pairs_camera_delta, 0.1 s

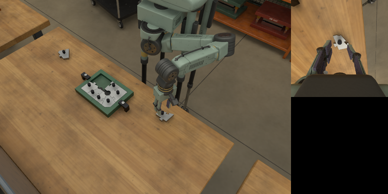R 81 47 1067, 0 60 80, 87 -40 30, 46. Base. Camera 963, 0 -60 -80

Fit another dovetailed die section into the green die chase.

position x=+0 y=+2 z=+2 rotation rx=-0.1 ry=+0.0 rz=+0.0
